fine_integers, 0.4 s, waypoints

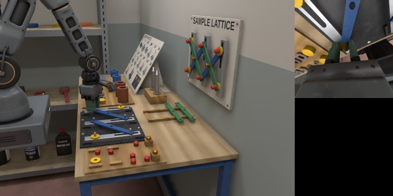R 356 94 37, 0 0 -100, -48 -88 0, 28. Base. Camera 298 -921 440, 26 90 -34, 96 -28 0
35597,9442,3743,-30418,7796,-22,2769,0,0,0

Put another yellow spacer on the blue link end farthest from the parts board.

35583,9427,3743,-30436,7810,-25,4269,2,0,3
